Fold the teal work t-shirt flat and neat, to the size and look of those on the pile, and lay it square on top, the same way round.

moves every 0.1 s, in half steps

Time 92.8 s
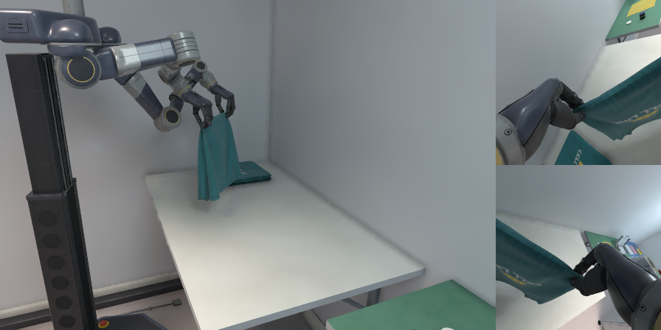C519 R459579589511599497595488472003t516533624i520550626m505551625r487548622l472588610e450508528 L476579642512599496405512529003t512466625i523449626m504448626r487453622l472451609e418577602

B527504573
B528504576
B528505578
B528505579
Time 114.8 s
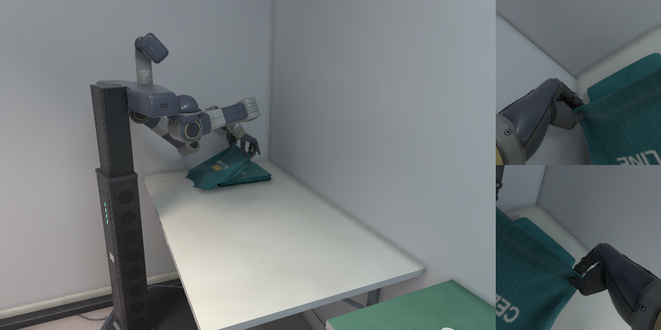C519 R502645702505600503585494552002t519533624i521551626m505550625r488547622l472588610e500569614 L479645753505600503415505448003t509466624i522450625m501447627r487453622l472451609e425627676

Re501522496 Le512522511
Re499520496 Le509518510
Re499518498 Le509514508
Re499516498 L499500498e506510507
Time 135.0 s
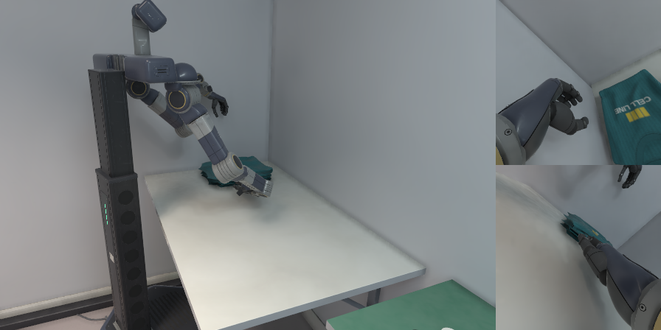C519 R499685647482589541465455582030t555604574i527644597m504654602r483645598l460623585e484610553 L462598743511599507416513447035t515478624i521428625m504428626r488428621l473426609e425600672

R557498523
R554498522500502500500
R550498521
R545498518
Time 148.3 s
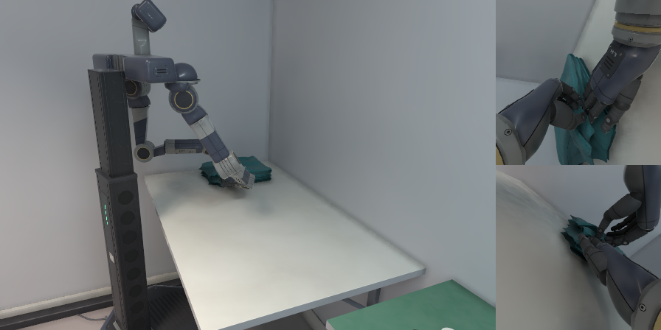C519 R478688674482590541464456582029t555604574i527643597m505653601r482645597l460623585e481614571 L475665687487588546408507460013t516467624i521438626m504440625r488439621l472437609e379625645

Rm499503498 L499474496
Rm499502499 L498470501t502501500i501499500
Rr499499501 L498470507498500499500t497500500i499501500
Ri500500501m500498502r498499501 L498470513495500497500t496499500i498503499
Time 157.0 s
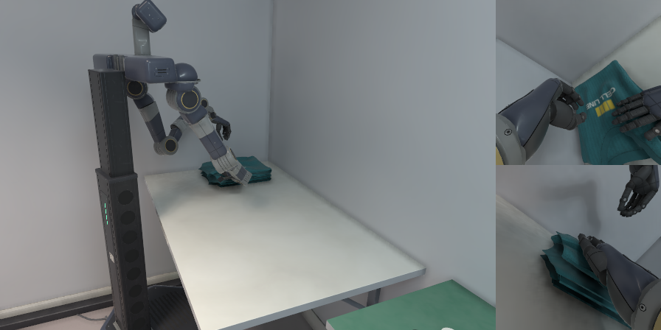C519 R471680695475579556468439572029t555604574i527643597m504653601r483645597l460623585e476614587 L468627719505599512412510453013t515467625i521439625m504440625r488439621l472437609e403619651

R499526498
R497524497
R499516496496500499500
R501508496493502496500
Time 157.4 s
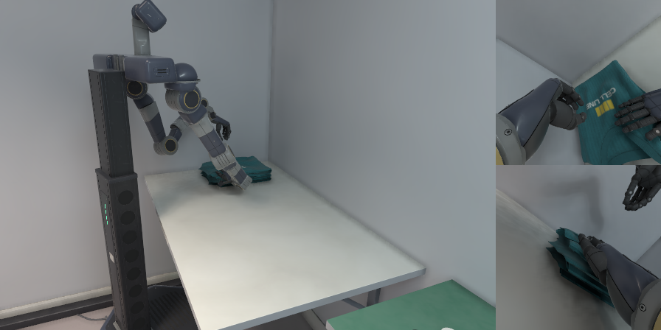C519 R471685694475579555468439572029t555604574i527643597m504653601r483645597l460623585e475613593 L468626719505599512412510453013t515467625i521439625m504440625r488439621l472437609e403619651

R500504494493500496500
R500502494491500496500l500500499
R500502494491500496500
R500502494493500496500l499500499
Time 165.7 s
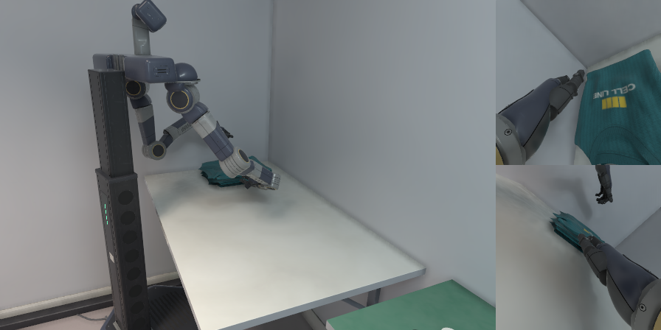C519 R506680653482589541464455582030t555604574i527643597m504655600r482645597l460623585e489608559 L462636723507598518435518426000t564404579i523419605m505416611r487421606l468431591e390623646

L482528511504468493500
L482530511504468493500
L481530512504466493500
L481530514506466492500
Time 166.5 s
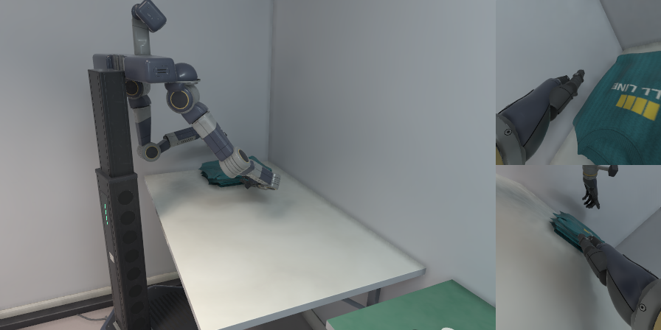C519 R506680653482589541464455582030t555604574i527643597m504655600r482645597l460623585e489608559 L454650730504595530485530406000t564404579i523419605m505416611r487421606l468431591e384624644

L485530515509468502500
L484528515509468502500
L485528515508470500500
L486528517508472500500
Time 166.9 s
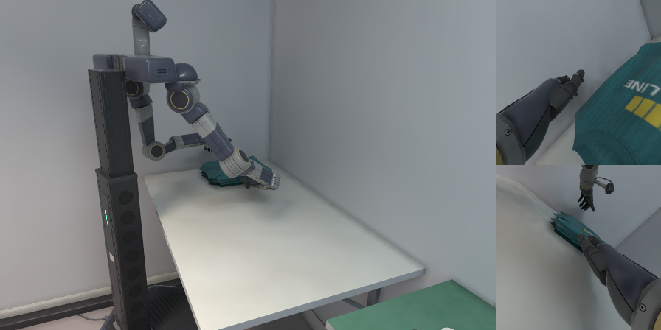C519 R506680653482589541464455582030t555604574i527643597m504655600r482645597l460623585e489608559 L451657733495593536507536407000t564404579i523419605m505416611r487421606l468431591e390623643

L488526516509472502500
L487524514509474502500
L489522512506476500500
L489520512506478500500
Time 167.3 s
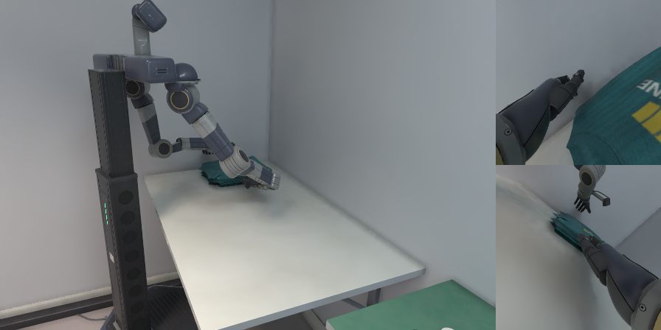C519 R506680653482589541464455582030t555604574i527643597m504655600r482645597l460623585e489608559 L449662737487591540525542413000t564404579i523419605m505416611r487421606l468431591e398621644

L491518511506480500500
L491518511504482501500
L492512509504486501500
hold
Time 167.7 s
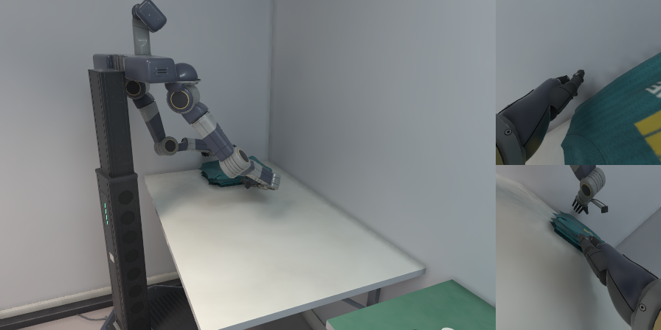C519 R506680653482589541464455582030t555604574i527643597m504655600r482645597l460623585e489608559 L447665739482589541534545418000t564404579i523419605m505416611r487421606l468431591e404619646

L498500501
L498500499
hold
L496500501
L495502504
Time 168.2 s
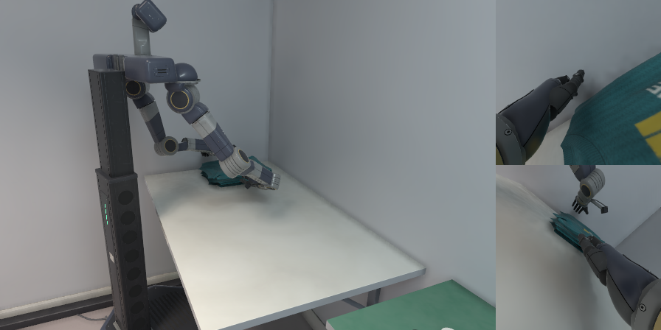C519 R506680653482589541464455582030t555604574i527643597m504655600r482645597l460623585e489608559 L447666739482589542534545418000t564404579i523419605m505416611r487421606l468431591e404619646

L493504506
L494506508499498498500
L494506508
L492504509
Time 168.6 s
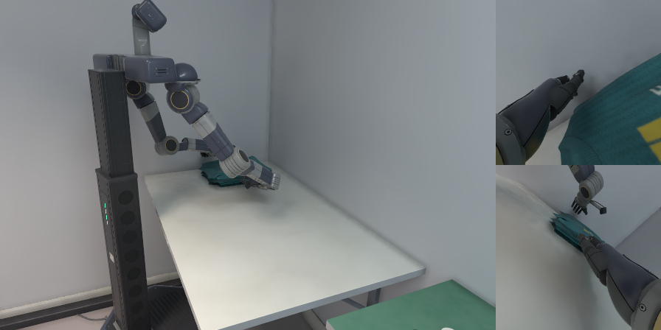C519 R506680653482589541464455582030t555604574i527643597m504655600r482645597l460623585e489608559 L446667741482589541536545418000t564404579i523419605m505416611r487421606l468431591e405619647

L492504509
L494506508
L494506508
L494504508
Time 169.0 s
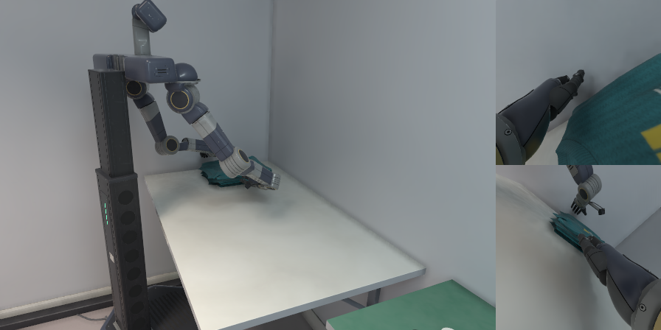C519 R506680653482589541464455582030t555604574i527643597m504655600r482645597l460623585e489608559 L445669743482589541535545418000t564404579i523419605m505416611r487421606l468431591e405618648

L496504507
L496506507
L493508506
L493506506
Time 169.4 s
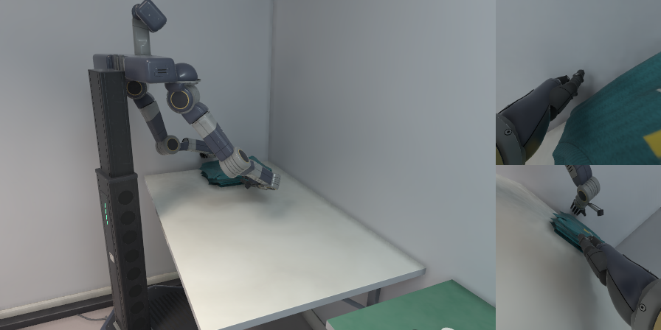C519 R506680653482589541464455582030t555604574i527643597m504655600r482645597l460623585e489608559 L444670745482589541535545418000t564404579i523419605m505416611r487421606l468431591e406618649

L495508506
L497508503
L497508503
L497508503
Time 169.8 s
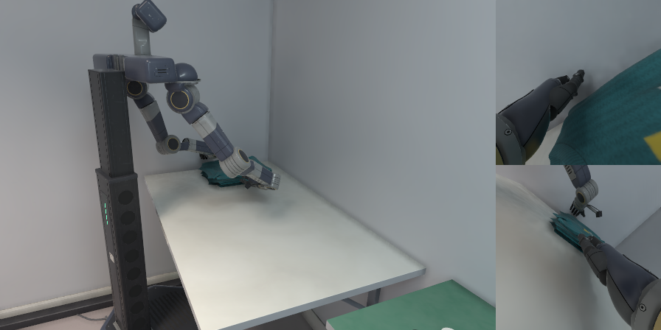C519 R506680653482589541464455582030t555604574i527643597m504655600r482645597l460623585e489608559 L444672746482589541535545418000t564404579i523419605m505416611r487421606l468431591e406618650

L497510503
L497510503
L496510501
L498510499
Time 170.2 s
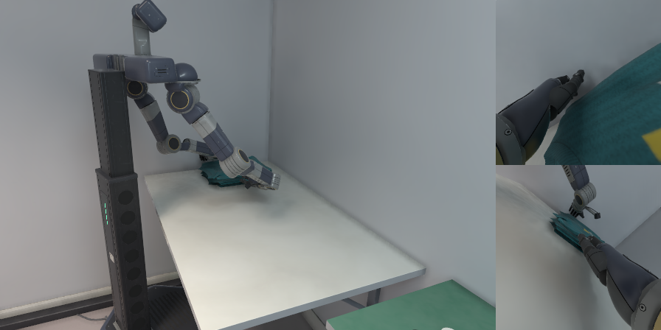C519 R506680653482589541464455582030t555604574i527643597m504655600r482645597l460623585e489608559 L444675746482589541535545418000t564404579i523419605m505416611r487421606l468431591e406618651

L498508499
L498510499
L498510501
L498510501
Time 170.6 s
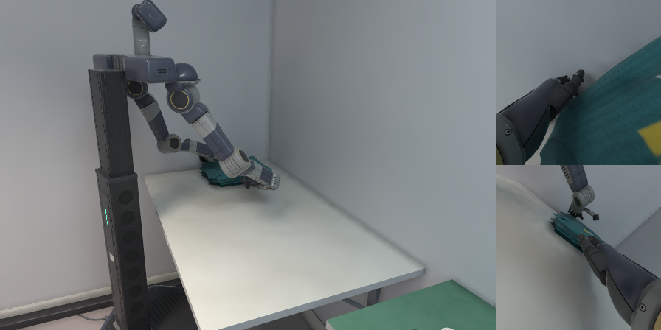C519 R506680653482589541464455582030t555604574i527643597m504655600r482645597l460623585e489608559 L444677746482589541535545418000t564404579i523419605m505416611r487421606l468431591e407618652

L498510499
L498510499
L498510499
L498510499
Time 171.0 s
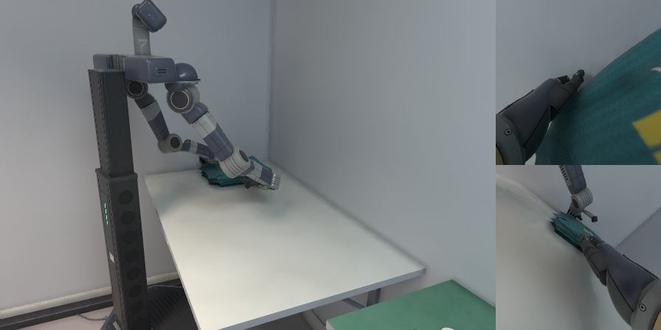C519 R506680653482589541464455582030t555604574i527643597m504655600r482645597l460623585e489608559 L444680746482589541535545418000t564404579i523419605m505416611r487421606l468431591e407617653

L498510501
L498506501
hold
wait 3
L498500494499500498500
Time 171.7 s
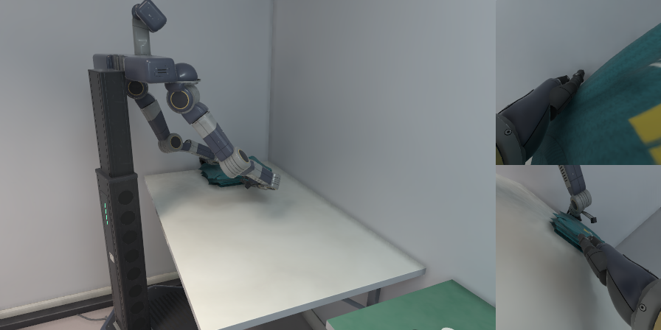C519 R506680653482589541464455582030t555604574i527643597m504655600r482645597l460623585e489608559 L444681746482589541535545418000t564404579i523419605m505416611r487421606l468431591e408617654

L502502491497500497500
L503500489493502498500
L501498489493502498500
L500496492491500496500
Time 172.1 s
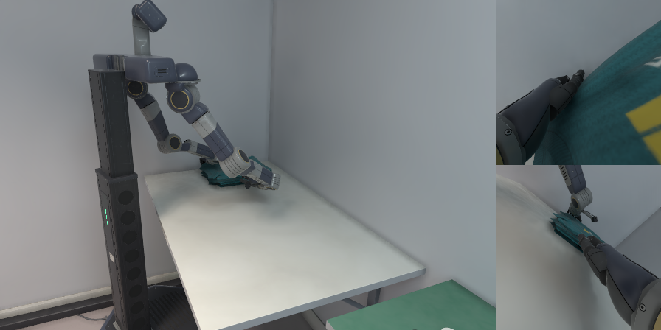C519 R506680653482589541464455582030t555604574i527643597m504655600r482645597l460623585e489608559 L445681744484591538536541416000t564404579i523419605m505416611r487421606l468431591e407617653

L502494491488500495500
L502490491486500494500e509496487
L500490492486500494500e509496487
L502488493486500494500
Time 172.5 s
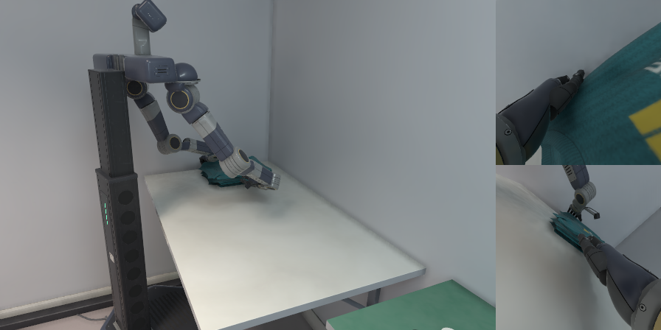C519 R506680653482589541464455582030t555604574i527643597m504655600r482645597l460623585e489608559 L446680742488595528537531412000t564404579i523419605m505416611r487421606l468431591e408617650

L500488494484500494500
L500488494483500492500
L500488492485500492500
L502488491486500494500
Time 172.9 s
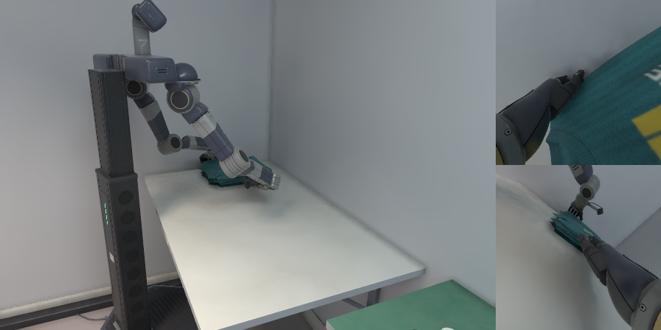C519 R506680653482589541464455582030t555604574i527643597m504655600r482645597l460623585e489608559 L446678740493598518538519410000t564404579i523419605m505416611r487421606l468431591e408617648

L500488492484500494500
L500488494483500492500
L502488493485500492500
L502488493486500494500
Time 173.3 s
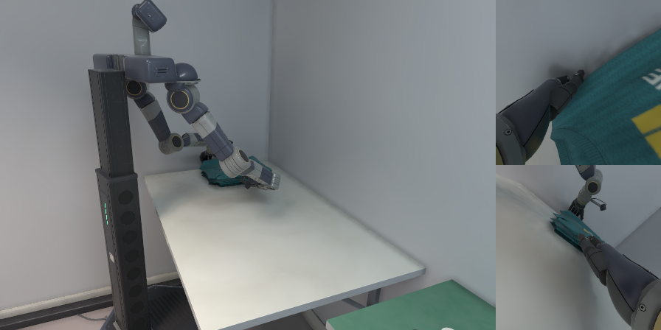C519 R506680653482589541464455582030t555604574i527643597m504655600r482645597l460623585e489608559 L447675738499600505539505408000t564404579i523419605m505416611r487421606l468431591e410616648

L502490491486500494500
L500492492486500496500
L500494492488500495500
L502494491488500495500
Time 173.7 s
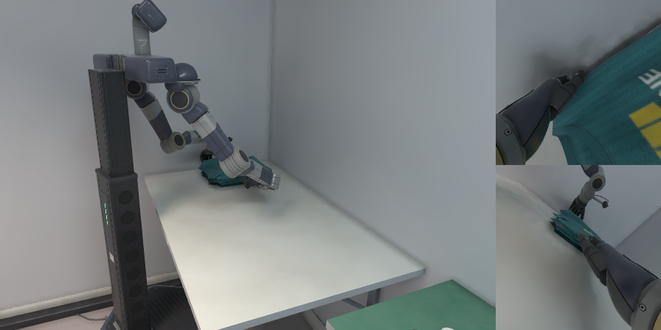C519 R506680653482589541464455582030t555604574i527643597m504655600r482645597l460623585e489608559 L448674736502600496539495408000t564404579i523419605m505415611r487421606l468431591e412615649

L502496491491500496500
L500496492493500496500m500501499
L500498492493500496500
hold
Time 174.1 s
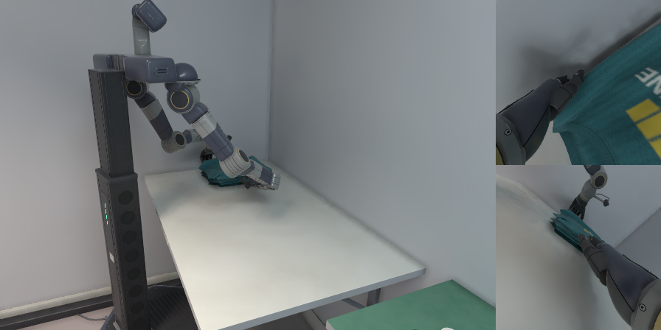C519 R506680653482589541464455582030t555604574i527643597m504655600r482645597l460623585e489608559 L449673734505599489538487409000t564404579i523419605m505416611r487421606l468431591e413614649

hold
hold
hold
R492496507 Lm501500501
R485494515
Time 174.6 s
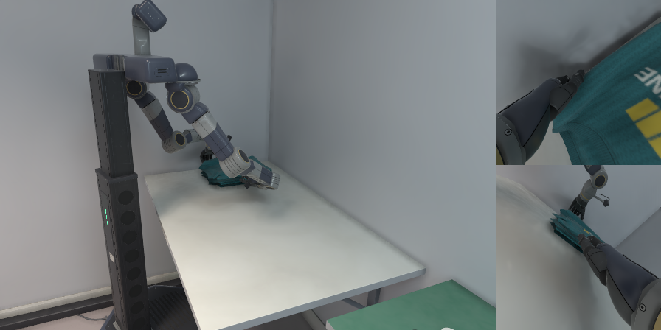C519 R505680654482589541464455582030t555604574i527643597m504655600r482645597l460623585e489608559 L449673734506599487538486409000t564404579i523419605m505416611r487421606l468431591e413614649

R481496520499500498500
R479496523
R478494525498500499500
R477492528 Lm499500500
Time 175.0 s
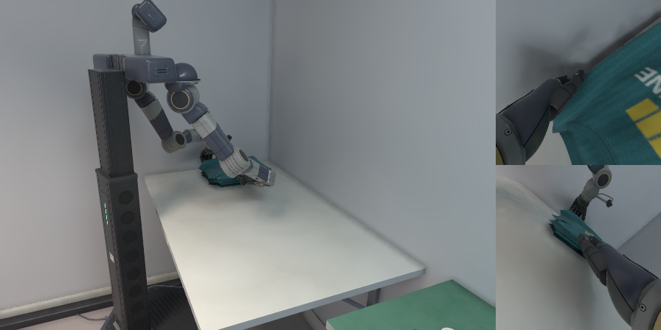C519 R501679660483590540463457582030t555604574i527643597m504655600r482645597l460623585e489608561 L449673734506599488538486409000t564404579i523419605m505416611r487421606l468431591e413614649

R475492528
R473494529498500499500
R470494532 L498498499
R470494532499502498500
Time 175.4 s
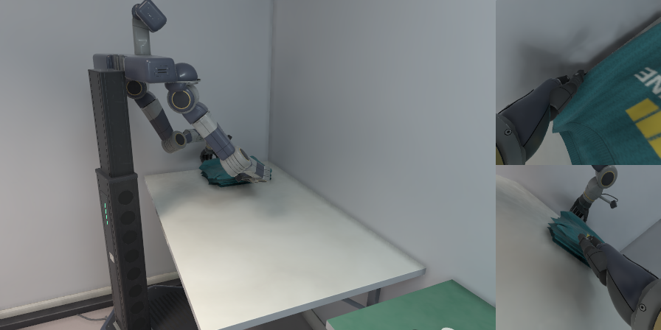C519 R496678666483591539463458583030t555604574i527643597m504655600r482645597l460623585e489608563 L449673734506599488538486409000t564404579i523419605m505416611r487421606l468431591e413614649

R466496533499502498500
R466496533498500499500 Lm500499500
R466496533498500499500
R466498533
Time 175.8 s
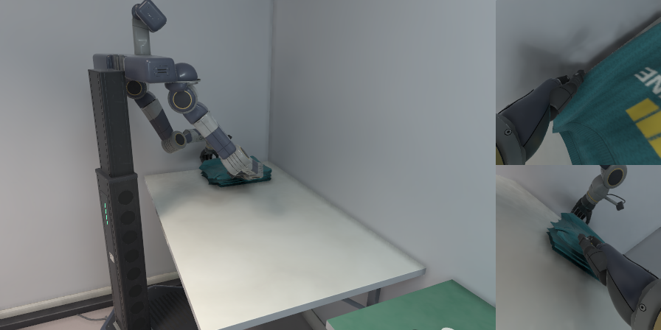C519 R488677674484592537463460584030t555604574i527643597m504655600r482645597l460623585e489608567 L449673734506599488538486409000t564404579i523419605m505415611r487421606l468431591e413614649

R461500532498500499500
R461498530 Lm500501500
R461498530
R459500531499500498500
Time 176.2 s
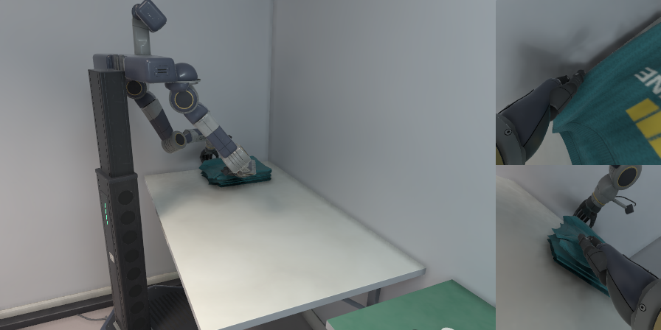C519 R480678681485592536463461584030t555604574i527643597m504655600r482645597l460623585e489608573 L449673734506599488538486409000t564404579i523419605m505416611r487421606l468431591e413614649

R459500531498500499500
R461500532
R463500531498502499500
R465500529
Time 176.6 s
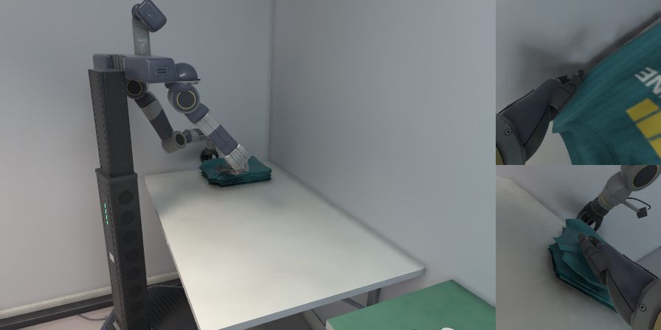C519 R471678689486593533463464586030t555604574i527643597m504655600r482645597l460623585e489607580 L449673734506599488538486409000t564404579i523419605m505416611r487421606l468431591e413614649

R465500529499500498500
R467500530
R472500531
R475502530500500500500
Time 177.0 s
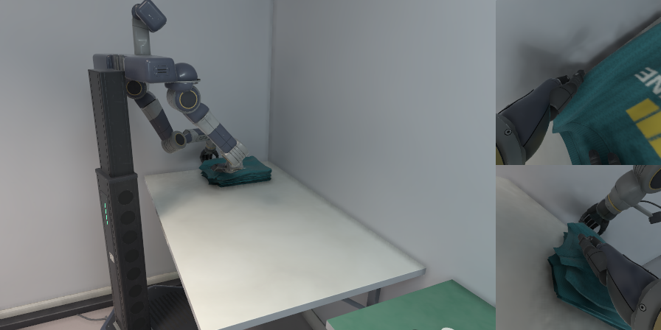C519 R465679696486593533463464586030t555604574i527643597m504655600r482645597l460623585e487607587 L449673734506599488538486409000t564404579i523419605m505416611r487421606l468431591e413614649

R480504531
R482504530
R484504530
R487504529
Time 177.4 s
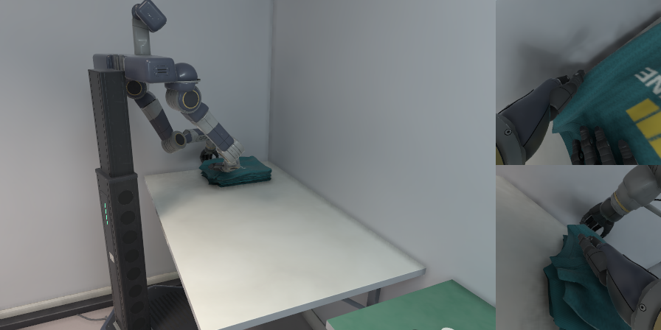C519 R461680703486593533463464586030t555604574i527643597m504655600r482645597l460623585e483606595 L449673734506599487538486409000t564404579i523419605m505416611r487421606l468431591e413614649

R488504524
R489504520
R493500510
R499498502
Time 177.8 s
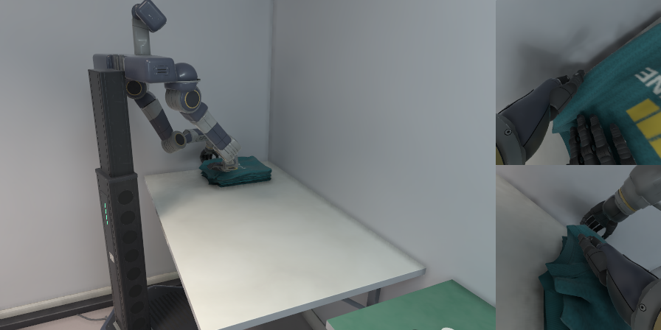C519 R460681707486593533463464586030t555604574i527643597m504655600r482645597l460623585e479606601 L449673734506599487538486409000t564404579i523419605m505416611r487421606l468431591e413614649

hold
hold
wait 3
R499496496
hold
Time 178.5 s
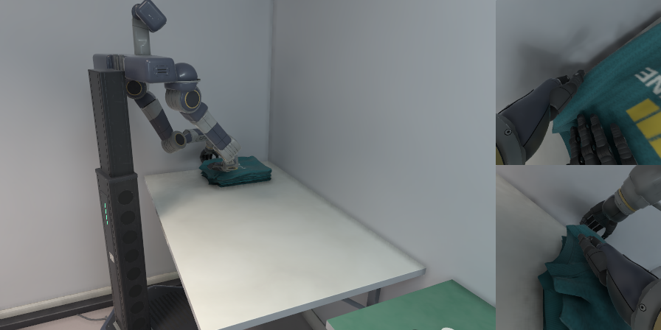C519 R460681707486593533463464586030t555604574i527643597m504655600r482645597l460623585e480606601 L449673734506599487538486409000t564404579i523419605m505416611r487421606l468431591e413614649

R499498496
hold
hold
R498500501
R497500503
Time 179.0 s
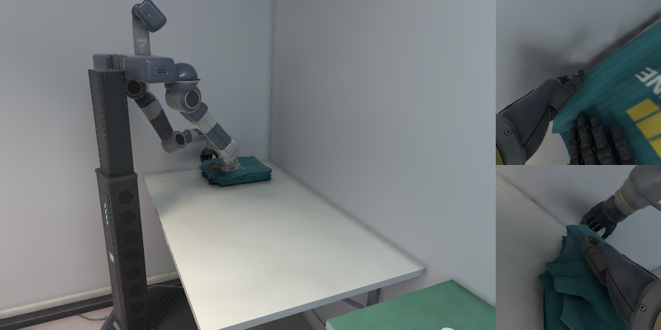C519 R460681707486593533463464586030t555604574i527643597m504655600r482645597l460623585e479606601 L449673734506599487538486409000t564404579i523419605m505416611r487421606l468431591e413614649

R495500506
R496500507
R496502507 L499500496
R496502507502500501500
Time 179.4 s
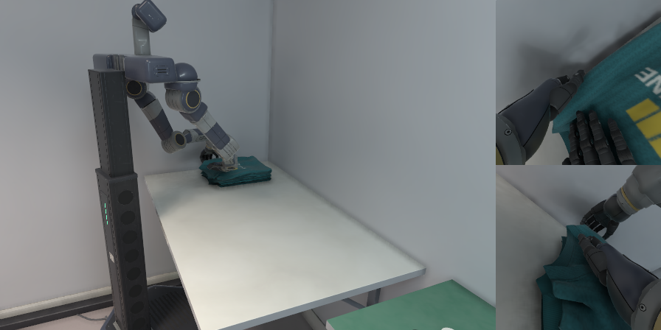C519 R459682709486593533463464586030t555604574i527643597m504655600r482645597l460623585e477606603 L449673734506599487538486409000t564404579i523419605m505416611r487421606l468431591e413614649

R496500507 L501498498500498500500
R494500508 L501498498
R494498508
R496500507 L499500496
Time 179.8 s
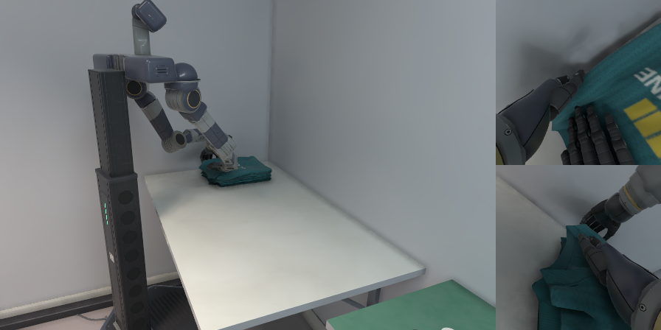C519 R458682711485593534463463585030t555604574i527643597m504655600r482645597l460623585e475606606 L449673734506599487539486409000t564404579i523419605m505416611r487421606l468431591e414614649

R496498507502500499500
R494496508
R494496508
R494496508502500501500 L501500496
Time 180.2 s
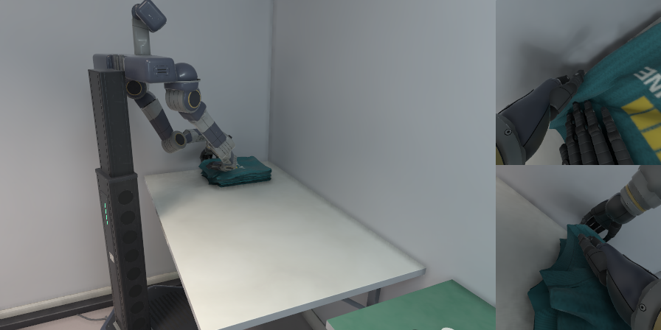C519 R457682713485593535463462585030t555604574i527643597m504655600r482645597l460623585e473605609 L449673734506599487539486409000t564404579i523419605m505416611r487421606l468431591e413614649

R494498508m500499499
R494498508m500499499
R494496508502500499500m500500498
R493496506m501500497 Li500502500m501500500
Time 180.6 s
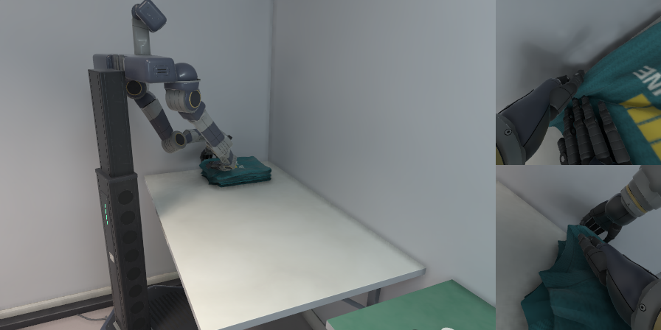C519 R456682716485592536464460584029t555604574i527643597m504652604r482645597l460623585e470604611 L449673734506599488539486409000t564404579i523418605m505416611r487421606l468431591e413614649

R493496506502500501500 L501498496498500501500
R494498508m501502495 Li500503500
R494498508m501502496 L501500496i500503500
R492496507500500500500 Li500504500m499500500
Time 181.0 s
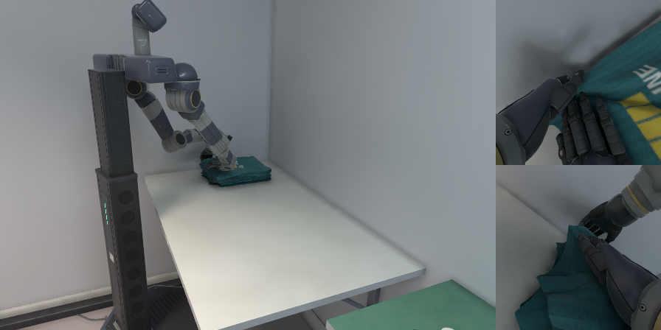C519 R455682718484591538464459584030t555604574i527643597m504654599r482645597l460623585e467603614 L449674733505599487539486409000t564404579i523418605m506416611r487421606l468431591e414614649

R493496504502500499500m501502499 Li500504499r500501500
R497496503m501502498 L500498494
R498496501m501501501 Lm500499500
Rm500499503r501500500 L501498496
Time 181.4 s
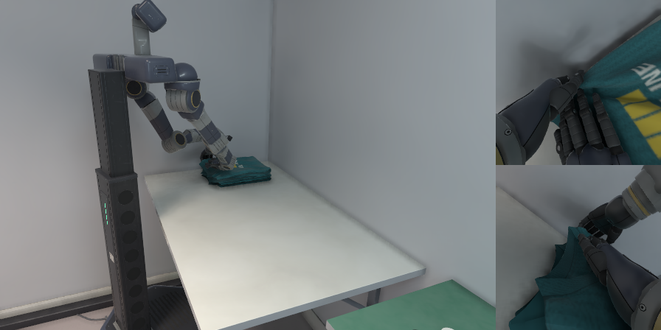C519 R455681719484591539464457583031t555604574i527643597m505656597r482645597l460623585e466603616 L449674733506599487539485409000t564404579i523420605m505416611r487422606l468431591e414614649

Rm500497505 Lr500500499
Rm500495506
Lm500500501
Rm500496504 Li500501499
Rm499497504 Lr500500501
Rm499497504
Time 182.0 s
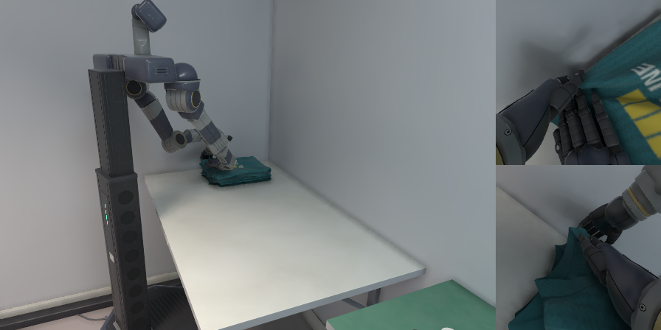C519 R455681719484590539464457583030t555604574i527643597m505654601r483645597l460623585e466603616 L450674733505599486539485409000t564404579i523420605m505416611r487421605l468431591e414614649

Li499501499
R499500496498500501500
L497498497502500499500
R501500496i501501500 L494498495503500497500
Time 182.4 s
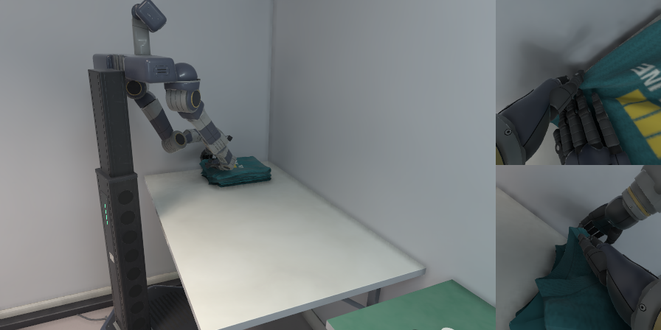C519 R455681719483590539464457583030t555604574i526643597m504654602r483645597l460623585e465603616 L450674733506599487539486409000t564404579i523420605m505416611r487421606l468431591e413614649

R500500494 L490498495504500493500
R500500492 L488498493504500493500i500502499
R502498493m499496504 L488498493506500492500
R502500493 L488498493505500490500
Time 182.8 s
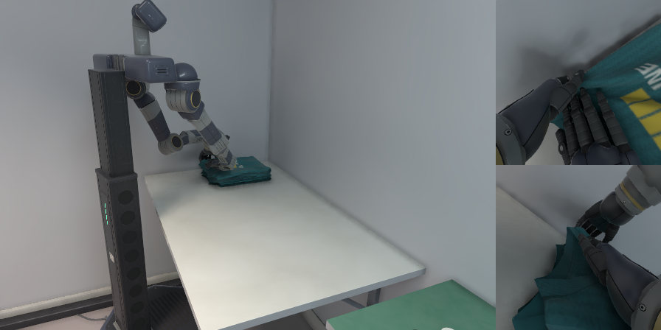C519 R455681718483590539464457583030t555604574i527644596m505653603r483645597l460623585e467603614 L448674732511599490538487409000t564404579i523420605m505416611r487421606l468431591e409617646

R500500494i499500499m499497503 L486498494504500491500i501501499
L486498494504500491500
Ri499499500m499499502 L486498494505500490500
Rm499499501 L488498493504500491500
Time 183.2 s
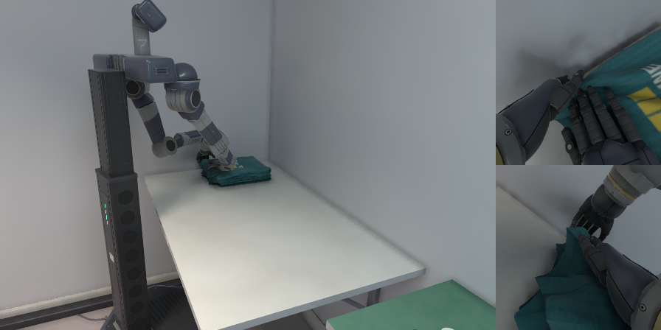C519 R455681718483591539464458583029t555604574i526644596m504652604r483645597l460623585e467604614 L445673731518598493537487408000t564404579i524420604m505416611r487422606l468431591e402619643

Ri500500501 L488498493504498493500
Rm500499500 L488498493504500493500i499500500
R499500498m500500499 L488498493504500493500i499500501
L488498493502500493500e481506491
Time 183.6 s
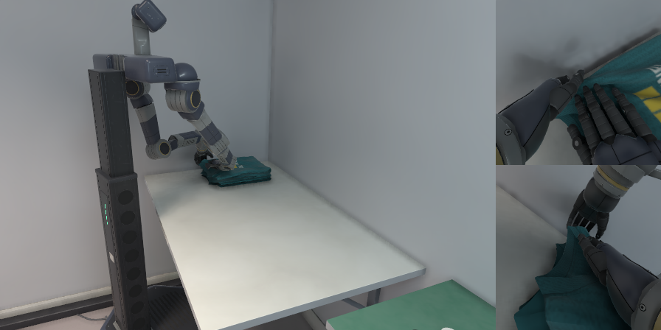C519 R455682718483591539464458583029t555604574i526644597m504652603r483645597l460623585e467603614 L443673730524597496537487408000t564404579i523420604m505416611r487422606l468431591e396622642

Rm500501500 L488500493502500493500
L488500493502500493500
R499500496m500501500 L488498493502500493500
L488498493504500493500i500499500
